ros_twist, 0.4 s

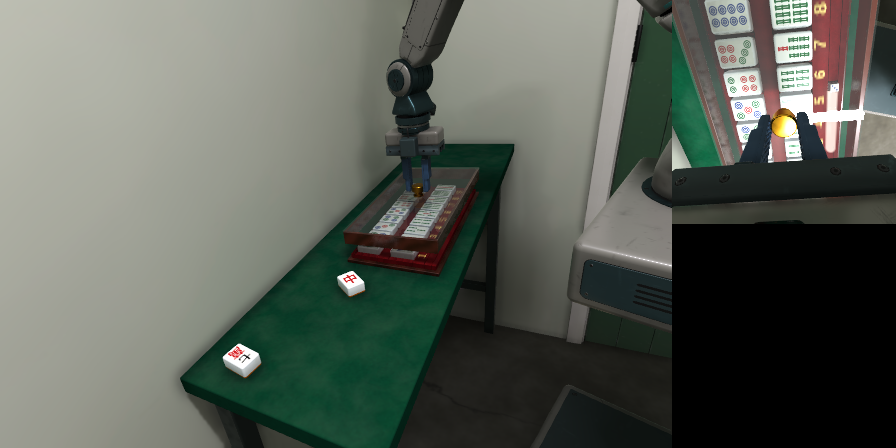R 524 30 94, -3 0 -100, -96 -28 3, 27. Camera 53 693 421, 68 -59 -44, -70 -70 -14

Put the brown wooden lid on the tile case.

twist: {linear: {x: -0.001, y: 0.007, z: -0.004}, angular: {x: 0.00, y: 0.00, z: 0.00}}
gripper: {position: 0.016}
